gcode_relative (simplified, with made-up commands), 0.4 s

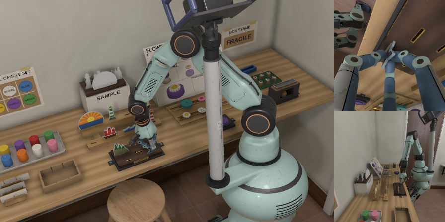R 273 315 49, 0 -16 -99, 100 0 0, 7, tips 0 -14 146, 8 6 146, -8 6 147. Base. Camera -918 740 1250, 72 -31 -62, -42 -90 -4

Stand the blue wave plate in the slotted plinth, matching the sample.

G91 G1 X6.7 Y0.1 Z26.7 A0.4 B0.0 C0.0 S40.1
M100 (thumb) 0.0 -10.3 0.2
M100 (index) 11.7 5.8 0.8
M100 (middle) -11.2 5.3 0.2
